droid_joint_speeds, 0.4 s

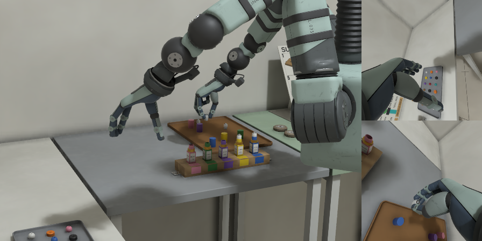R joints 145 20 -24 108 -28 -8 -44, 508 -338 918, 0 -1 -100, 92 39 0, 6, tips 13 28 104, 20 47 105, 5 47 105, -8 35 47. L joints 170 -13 -36 129 -34 -11 -11, 433 288 1053, 0 0 -100, -100 0 0, 81, tips 13 10 103, 18 -89 104, 3 -89 105, -11 -90 102. Torso joints 680. Base. Camera -109 1373 1444, 36 -89 -29, -92 -38 0

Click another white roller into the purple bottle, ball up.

[0.28, -0.28, 0.08, 0.77, -0.01, 0.38, -0.19, 1.00, 0.000, 0.000, 0.000, 0.000, 0.000, 0.000, 0.001, 0.004, 0.002, -0.003, 0.004, -0.004, 0.00, 0.00, 0.00, 0.00, 0.00, 0.00, 0.00, 0.00, 0.000, 0.000, 0.000, 0.000, 0.000, 0.000, 0.000, 0.000, 0.000, 0.000, 0.000, 0.000, 0.000, 0.000, 0.000, 0.000]
